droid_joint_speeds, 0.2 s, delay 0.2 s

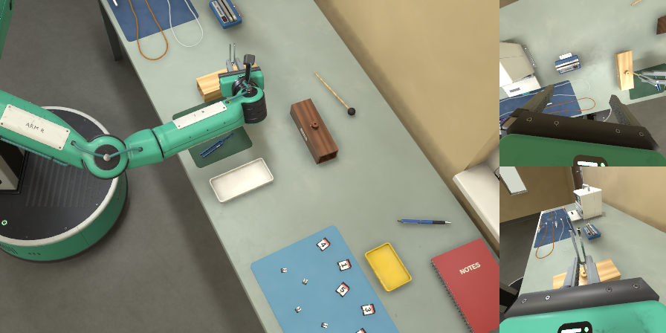R joints 62 15 -60 50 -57 76 -86, 710 17 134, -24 90 -37, 97 25 0, 14. L joints 93 38 -82 82 -89 101 -136, 678 240 289, 0 0 -100, 0 -100 0, 110. Torso joints 628. Camera 728 -947 1377, 2 46 -89, 100 1 3

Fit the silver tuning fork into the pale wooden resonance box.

[-0.04, 0.00, -0.01, 0.03, -0.01, -0.03, -0.01, 1.00, 0.00, 0.00, 0.00, 0.00, 0.00, 0.00, 0.00, 0.00, 0.000]
